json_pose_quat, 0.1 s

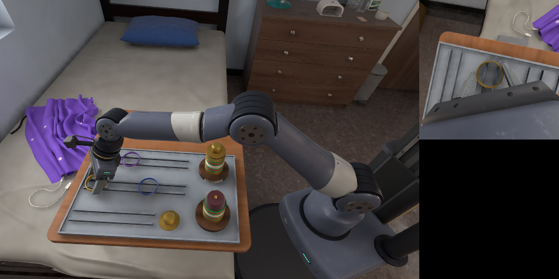R 731 -283 35, 46 5 -89, 14 -99 2, 59. Base. Camera 566 165 644, -27 -62 -74, -94 33 7
{"arm": {"position": [0.731, -0.283, 0.035], "rotation": [0.008, -0.969, -0.069, -0.236], "gripper": 0.059}, "base": [0.000, 0.000, 0.000]}

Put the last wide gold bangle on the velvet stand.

{"arm": {"position": [0.728, -0.280, 0.044], "rotation": [0.008, -0.969, -0.069, -0.237], "gripper": 0.053}}
